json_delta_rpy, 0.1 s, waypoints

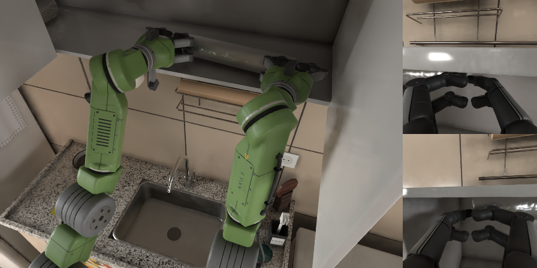R 724 -239 1806, 97 -13 -18, 14 99 0, 0, tips 0 0 146, 18 11 109, -18 11 109, -18 -11 109. L 765 60 1807, 98 -14 -17, 14 99 0, 0, tips 0 0 146, 18 -11 108, -18 -11 108, -18 11 108. Camera 136 -211 2155, 66 22 -72, 32 -95 0

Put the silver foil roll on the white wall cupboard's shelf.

{"right": {"position": {"x": 0.7, "y": 0.9, "z": -1.0}, "rotation": {"roll": 0.0, "pitch": 0.1, "yaw": 0.1}, "thumb": {"thumb_x": 0.1, "thumb_y": 4.4, "thumb_z": -1.9}, "index": {"index_x": 0.0, "index_y": -0.1, "index_z": 0.1}, "middle": {"middle_x": 0.0, "middle_y": 0.4, "middle_z": 0.6}, "ring": {"ring_x": 0.0, "ring_y": -0.4, "ring_z": 0.6}}, "left": {"position": {"x": 0.9, "y": -1.1, "z": -1.1}, "rotation": {"roll": -0.4, "pitch": 0.1, "yaw": 0.2}, "thumb": {"thumb_x": 0.5, "thumb_y": -4.3, "thumb_z": -1.4}, "index": {"index_x": 0.0, "index_y": 0.1, "index_z": -0.1}, "middle": {"middle_x": 0.0, "middle_y": 0.3, "middle_z": 0.3}, "ring": {"ring_x": 0.0, "ring_y": -0.3, "ring_z": 0.3}}}
